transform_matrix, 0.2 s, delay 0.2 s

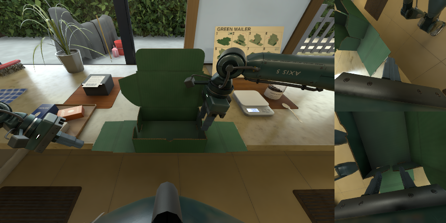R 434 -126 1002, 1 14 -99, 100 -1 1, 47. L 374 301 952, 11 -66 -75, -39 66 -64, 0. Base. Head 0 42. Camera 111 0 1336, 75 0 -67, 0 -100 0
right matrix: 0.012 1.000 0.013 0.434 0.990 -0.014 0.143 -0.126 0.143 0.011 -0.990 1.002; gripper: 0.047
left matrix: -0.914 -0.392 0.105 0.374 -0.359 0.663 -0.657 0.301 0.187 -0.638 -0.747 0.952; gripper: 0.000
base: 0.000 0.000 0.000
head: -0.001 0.731

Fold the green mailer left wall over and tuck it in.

right matrix: 0.015 1.000 0.002 0.435 0.991 -0.015 0.136 -0.128 0.136 0.000 -0.991 0.991; gripper: 0.049
left matrix: -0.897 -0.413 0.155 0.381 -0.392 0.585 -0.710 0.273 0.203 -0.698 -0.687 0.912
